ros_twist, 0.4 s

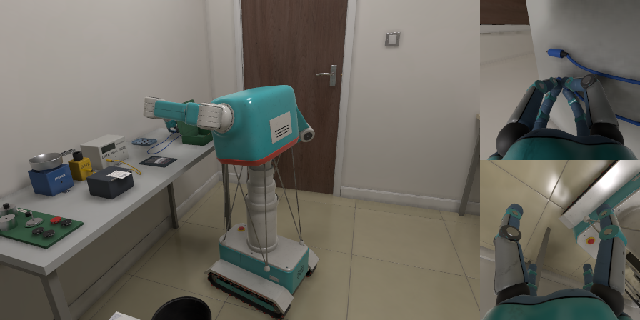R 177 -273 489, 0 0 -100, 0 100 0, 126, tips 0 -73 123, 72 0 123, 0 72 123, -72 0 123. L 617 -55 792, 17 -65 -74, -81 33 -48, 2, tips 0 11 120, 3 0 121, 0 -5 122, -15 0 121. Base. Camera -729 1184 1277, 55 -76 -36, -82 -57 -4

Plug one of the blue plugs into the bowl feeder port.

right_twist: {linear: {x: 0.000, y: 0.000, z: 0.000}, angular: {x: 0.00, y: 0.00, z: 0.00}}
right_gripper: {position: 0.126}
right_thumb: {thumb_x: 0.000, thumb_y: 0.000, thumb_z: 0.000}
right_index: {index_x: 0.000, index_y: 0.000, index_z: 0.000}
right_middle: {middle_x: 0.000, middle_y: 0.000, middle_z: 0.000}
right_ring: {ring_x: 0.000, ring_y: 0.000, ring_z: 0.000}
left_twist: {linear: {x: 0.003, y: 0.054, z: 0.177}, angular: {x: 0.00, y: 0.00, z: 0.00}}
left_gripper: {position: 0.000}
left_thumb: {thumb_x: 0.000, thumb_y: 0.019, thumb_z: 0.026}
left_index: {index_x: 0.013, index_y: 0.000, index_z: 0.044}
left_middle: {middle_x: 0.000, middle_y: -0.014, middle_z: 0.045}
left_ring: {ring_x: -0.017, ring_y: 0.000, ring_z: 0.039}
cmd_vel: {linear: {x: 0.000, y: 0.000}, angular: {z: 0.000}}
